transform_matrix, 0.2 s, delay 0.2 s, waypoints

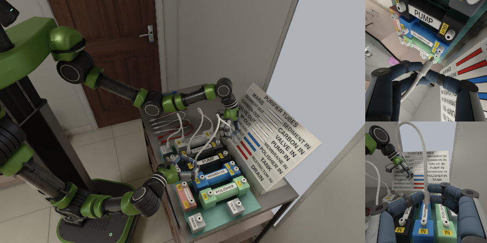R 666 -37 1094, 81 59 -1, 58 -81 7, 5, tips 0 -11 126, 12 11 130, -12 12 130. L 796 150 1043, 6 -73 -68, 68 53 -50, 0, tips 0 6 126, 12 -14 131, -12 3 125. Base. Camera 696 -499 1757, -13 70 -70, 98 19 1
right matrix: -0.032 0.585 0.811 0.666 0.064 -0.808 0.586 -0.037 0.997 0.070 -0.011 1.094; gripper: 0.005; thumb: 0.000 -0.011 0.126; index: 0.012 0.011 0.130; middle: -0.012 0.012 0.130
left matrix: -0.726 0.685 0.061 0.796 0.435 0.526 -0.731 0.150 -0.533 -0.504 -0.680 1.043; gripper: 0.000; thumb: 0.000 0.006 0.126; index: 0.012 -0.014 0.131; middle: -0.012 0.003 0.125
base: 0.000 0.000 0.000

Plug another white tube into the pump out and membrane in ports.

right matrix: -0.053 0.731 0.681 0.664 0.031 -0.680 0.733 -0.036 0.998 0.060 0.013 1.010; gripper: 0.000; thumb: 0.000 0.003 0.117; index: 0.012 -0.003 0.122; middle: -0.012 -0.003 0.122
left matrix: -0.723 0.689 0.056 0.796 0.442 0.523 -0.729 0.151 -0.531 -0.502 -0.682 0.986; thumb: 0.000 -0.012 0.110; index: 0.012 0.010 0.117; middle: -0.012 0.011 0.119
base: -0.001 0.000 0.000
